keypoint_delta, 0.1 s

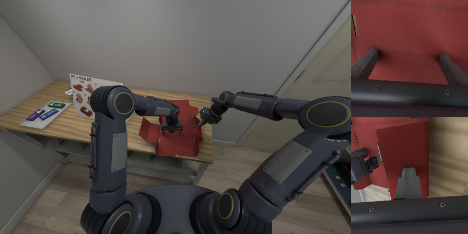R 145 556 425, -46 89 1, 89 46 -1, 0. L -21 655 427, 0 100 0, 100 0 -1, 100. Base. Head 0 49. Camera 669, 0 75 66, 100 0 0

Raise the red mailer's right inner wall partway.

R463498501518511500519507500 L500509500504499499495499499 B500500500
